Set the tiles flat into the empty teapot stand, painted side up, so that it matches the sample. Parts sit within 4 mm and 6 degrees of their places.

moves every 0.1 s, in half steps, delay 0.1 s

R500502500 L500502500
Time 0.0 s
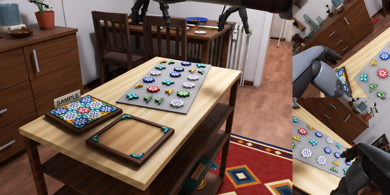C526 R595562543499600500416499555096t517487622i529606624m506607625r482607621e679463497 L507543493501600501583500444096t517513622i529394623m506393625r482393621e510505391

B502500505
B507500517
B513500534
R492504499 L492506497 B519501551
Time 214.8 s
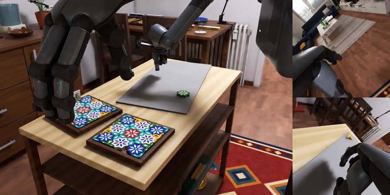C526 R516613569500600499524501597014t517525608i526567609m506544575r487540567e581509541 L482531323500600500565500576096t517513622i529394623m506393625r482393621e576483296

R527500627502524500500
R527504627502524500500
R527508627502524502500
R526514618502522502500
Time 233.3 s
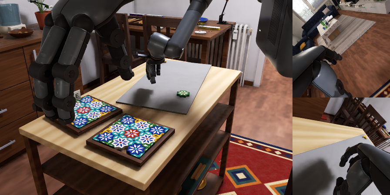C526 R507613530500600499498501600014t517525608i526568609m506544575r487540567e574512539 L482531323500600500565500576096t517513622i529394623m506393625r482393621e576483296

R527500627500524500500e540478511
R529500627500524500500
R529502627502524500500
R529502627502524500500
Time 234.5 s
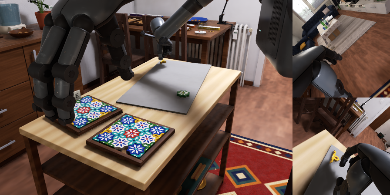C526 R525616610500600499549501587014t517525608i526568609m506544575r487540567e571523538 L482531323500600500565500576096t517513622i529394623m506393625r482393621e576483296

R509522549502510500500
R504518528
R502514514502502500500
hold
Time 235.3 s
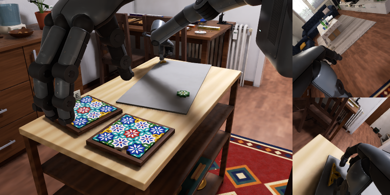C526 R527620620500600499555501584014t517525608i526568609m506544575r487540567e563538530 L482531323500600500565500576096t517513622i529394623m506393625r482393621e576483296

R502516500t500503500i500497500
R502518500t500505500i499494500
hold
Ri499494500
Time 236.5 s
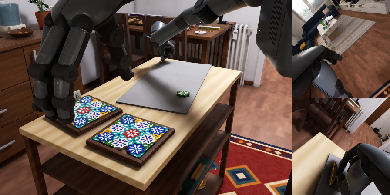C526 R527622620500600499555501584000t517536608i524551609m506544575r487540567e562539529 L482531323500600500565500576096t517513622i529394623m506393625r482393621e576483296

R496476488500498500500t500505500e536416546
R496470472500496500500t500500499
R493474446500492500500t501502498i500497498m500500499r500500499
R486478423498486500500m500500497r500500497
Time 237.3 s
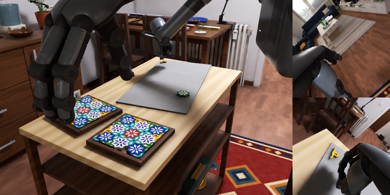C526 R522613594500600500540500592000t517539607i524550609m506544572r487540563e580511541 L482531323500600500565500576096t517513622i529394623m506393625r482393621e576483296

R470506371498476498500r500501498e510476501
R468506369498474498500r500501499e498484498
R468506371498474500500
R468504371498476500500
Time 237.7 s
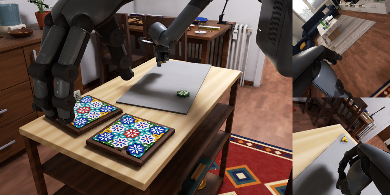C526 R515613566500600500522500598000t517539607i524550609m506544569r487541561e580509541 L482531323500600500565500576096t517513622i529394623m506393625r482393621e576483296

R470504371498476500500
R471504373500476500500
R470504371500476500500
R468504371500476500500i500499499
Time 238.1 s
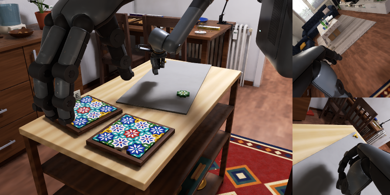C526 R510613542500600500506500600000t517539607i524550609m506544569r487541561e576511540 L482531323500600500565500576096t517513622i529394623m506393625r482393621e576483296

R470504371500476498500
R471504373498476498500e442518476
R471504373498474500500e435516468
R471504373500474500500
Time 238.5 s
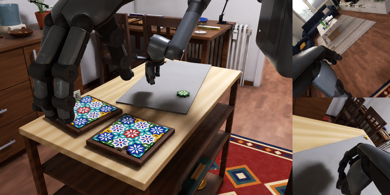C526 R503613511500600500486500599000t517539607i524550608m506544569r487541561e561517534 L482531323500600500565500576096t517513622i529394623m506393625r482393621e576483296

R471502373500476500500
R470502371500476500500e433524449
R471504373500476500500e434522442
R471504373500476500500e435520434
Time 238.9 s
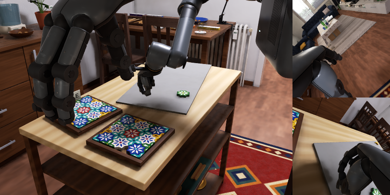C526 R497613483500600500468500595000t517539607i524550608m506544569r487541561e547523523 L482531323500600500565500576096t517513622i529394623m506393625r482393621e576483296

R471502373498476500500e440520429
R470502371498476500500e445520425
R470502371498476500500e448520416
R473502373500476502500e454514413
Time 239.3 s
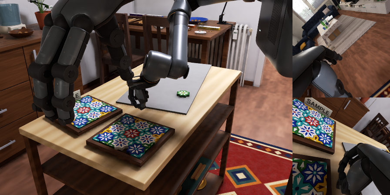C526 R490614455500600500452500588000t517539607i524550608m506544569r487541561e534529506 L482531323500600500565500576096t517513622i529394623m506393625r482393621e576483296

R473502373500474502500e459514407
R471502373498474500500e467512406
R474504382498478500500e476508410
R476506396498480502500
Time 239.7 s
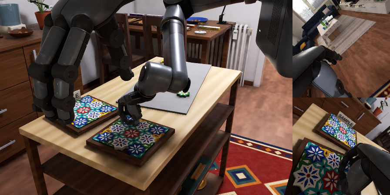C526 R484614428501600500437500577000t517539607i524550608m506544569r487541561e527532485 L482531323500600500565500576096t517513622i529394623m506393625r482393621e576483296

R481512420498484502500
R486518441498488502500
R491518465
R495516480498496500500
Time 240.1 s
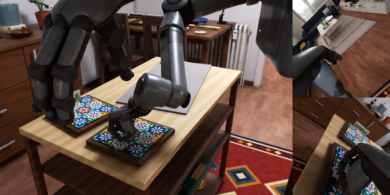C526 R481616413500600500429500571000t517539607i524550608m506544569r487541561e526534475 L482531323500600500565500576096t517513622i529394623m506393625r482393621e576483296

R499510492
hold
R500502500
hold
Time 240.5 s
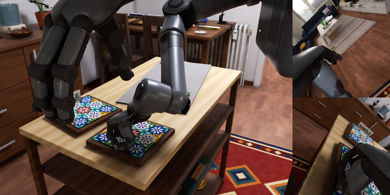C526 R481618410500600499428500569000t517539607i524550608m506544569r487541561e527536472 L482531323500600500565500576096t517513622i529394623m506393625r482393621e576483296

hold
R500496502t500500499i500501500r500500501
R501484504t500494500i501508500m500500503r500499503
R500474514500502500500t500488501i501515501m500500505r500499505
R500468528502506500500t500487502i501515500m500500505e494470527
R501470552500512500500i501509500r500500503
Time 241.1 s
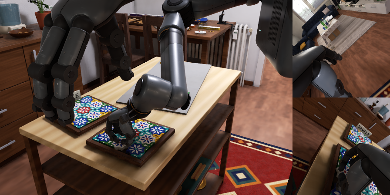C526 R481614411500600499428500570001t517533607i525558609m506543572r487540564e526534475 L482531323500600500565500576096t517513622i529394623m506393625r482393621e576483296

R502470576500516500500t500497500
R503462600500520498500
R503446615500524498500e517456595
R505436624500526500500e526444601
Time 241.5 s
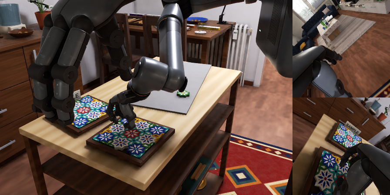C526 R481606426500600500436500577013t517525608i526567609m506544575r487540567e527529488 L482531323500600500565500576096t517513622i529394623m506393625r482393621e576483296

R505432628502526500500
R507434626502526498500
R509432626502528498500
R511442628502528498500e557452579
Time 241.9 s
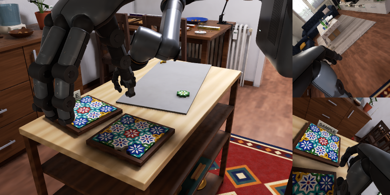C526 R482592453499600499452500588013t517526608i526567609m506544575r487540567e534519509 L482531323500600500565500576096t517513622i529394623m506393625r482393621e576483296

R513456627500526498500e563456574
R515474627500526498500e567464566
R517490627502526500500e566474556
R521502624502526500500e565480548
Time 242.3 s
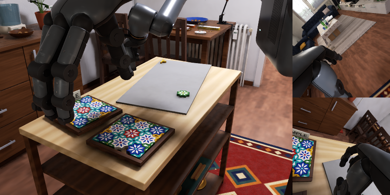C526 R485582484500600499473501596013t517526608i526567609m506544575r487540567e551510528 L482532323500600500565500576096t517513622i529394623m506393625r482393621e576484296

R523500624500528500500
R527504624500528498500
R529502623502526500500
R530502621502526500500
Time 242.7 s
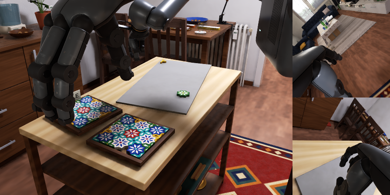C526 R490582511500600499492501600013t517526608i526567609m506544575r487540567e566507536 L482531323500600500565500576096t517513622i529394623m506393625r482393621e576483296

R534502620500526500500e559478520
R536500620500526500500e557476517
R540500620500526500500e554478513
R543502621500526500500
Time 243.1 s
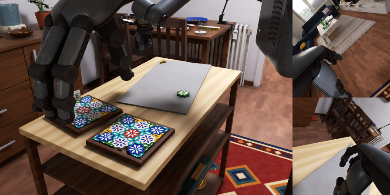C526 R498582537500600499512501599013t517526608i526567609m506544575r487540567e578503540 L482531323500600500565500576096t517513622i529394623m506393625r482393621e576483296

R544502619502526500500
R546502619502526500500
R548502619502526500500
R550502618500526500500
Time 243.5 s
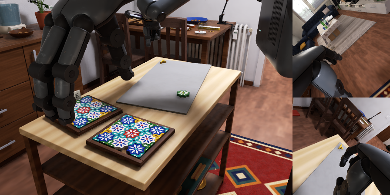C526 R507582563500600499531501595013t517526608i526567609m506544575r487540567e586501541 L482531323500600500565500576096t517513622i529394623m506393625r482393621e576483296

R550500616500526500500
R547500611502524500500
R543502595502520500500
R534500574502516500500
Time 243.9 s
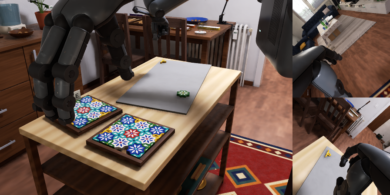C526 R518582587500600499548501588013t517526608i526567609m506544575r487540567e588502542 L482531323500600500565500576096t517513622i529394623m506393625r482393621e576483296

R523500553502512500500e496496499
R514500532500508500500
R508500517
R505502507502502500500
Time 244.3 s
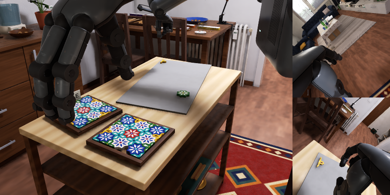C526 R522582597500600499554501584013t517526608i526567609m506544575r487540567e587502541 L482531323500600500565500576096t517513622i529394623m506393625r482393621e576483296

R503502504
hold
hold
hold
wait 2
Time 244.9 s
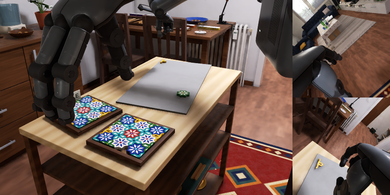C526 R523582598500600500555500583013t517526608i526567609m506544575r487540567e587502541 L482531323500600500565500576096t517513622i529394623m506393625r482393621e576483296

hold
R500502498
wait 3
R500506500 L500506500
R500516500e504512499 L500518500e500516500
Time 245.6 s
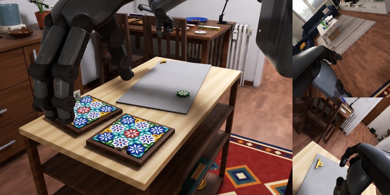C526 R523582598500600500555500583013t517526608i526567609m506544575r487540567e587502541 L482532323500600500565500576096t517513622i529394623m506393625r482393621e576483296

R500532500e504528499 L500532500e500532500
R500546500e504540499 L500546500e500544500
R500554500e502544500 L500554500e500544500
R500556500e500544500 L500556500e500544500
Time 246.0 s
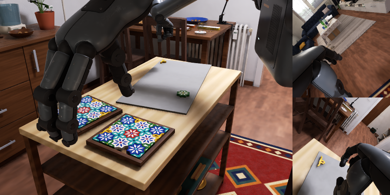C526 R523591597500600500555500583013t517526608i526567609m506544575r487540567e587511541 L482541323500600500565500576096t517513622i529394623m506393625r482393621e575491296

R500548500e502542500 L500548500e500544500
R500546500e502540500 L500546500e500544500
R500542500e504540499 L500542500e500542500
R500542500e504540499 L500542500e500542500
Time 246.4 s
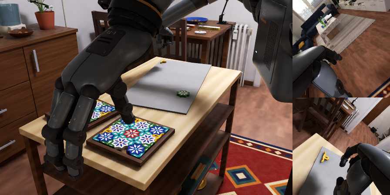C526 R523601597500600500555500583013t517526608i526567609m506544575r487540567e587520541 L482550323500600500565500576096t517513622i529394623m506393625r482393621e575500296

R500544500e502540500 L500544500e500542500
R500546500e502538500 L502546500e500542500
R500542500e502536500 L502542500e500540500
R500532500e506532499 L500532500e500538500
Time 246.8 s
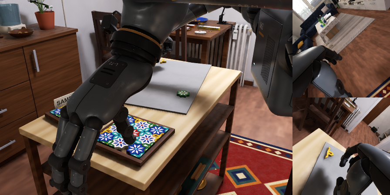C526 R523609597500600500555500583013t517526608i526567609m506544575r487540567e587527541 L482558323500600500565500576096t517513622i529394623m506393625r482393621e575507296

R500518500e506522499 L500518500e500530500
L500506500
hold
hold
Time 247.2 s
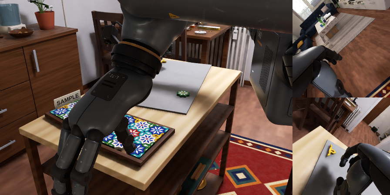C526 R523612598500600500555500583013t517526608i526567609m506544575r487540567e587532541 L482561323500600500565500576096t517513622i529394623m506393625r482393621e575513296

hold
R500502502
R501502506
R504504516
R506506527
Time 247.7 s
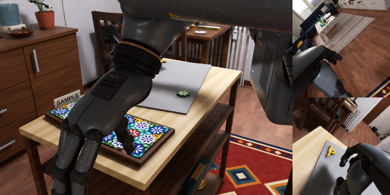C526 R523611598500600500555500583013t517526608i526567609m506544575r487540567e587532541 L482561323500600500565500576096t517513622i529394623m506393625r482393621e575513296

R508508547
R510514561
R513522569
R513528567
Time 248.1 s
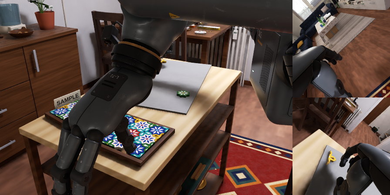C526 R525614609500600499555500583013t517526608i526567609m506544575r487540567e583536541 L482561323500600500565500576096t517513622i529394623m506393625r482393621e575513296

R511530553
R507526537502498502500
R503520524
R502512512
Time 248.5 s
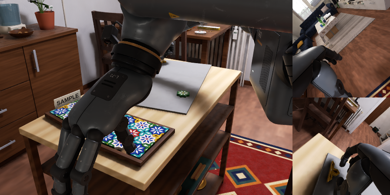C526 R527619620500600499555501584013t517526608i526567609m506544575r487540567e578542541 L482561324500600500565500576096t517513622i529394623m506393625r482393621e575513296

R501508504
hold
hold
hold
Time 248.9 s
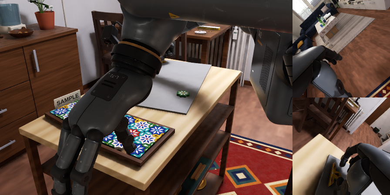C526 R527620620500600500555501584013t517526608i526567609m506544575r487540567e578543541 L482561323500600500565500576096t517513622i529394623m506393625r482393621e575513296

R500516500t500505499i499495500
R500526500
R500522500i499495500
Rt500502500i499495500
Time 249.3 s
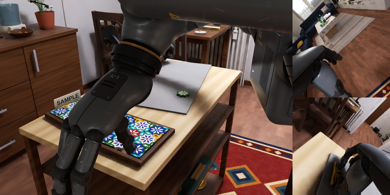C526 R527624620500600499555501584006t517530607i525562609m506544575r487540567e577545540 L482561324500600500565500576096t517513622i529394623m506393625r482393621e575513296

Ri499495500
Rt500501500i499495500
Rt500502500i500498500
Rt501500499i500499499r500500499
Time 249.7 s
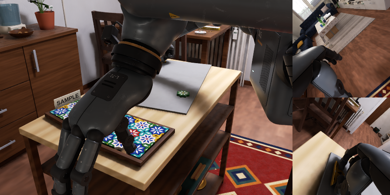C526 R527624620500600500555500584004t517531608i525558609m506544575r487540567e577545540 L482561323500600500565500576096t517513622i529394623m506393625r482393621e575513296

Rt501503498i500497497m500500498r500500497
Rt501505497i500495496m500500497
R500500500i500495497m500500497r500500497
R500490498t500506498i499494498m500500497r500500497
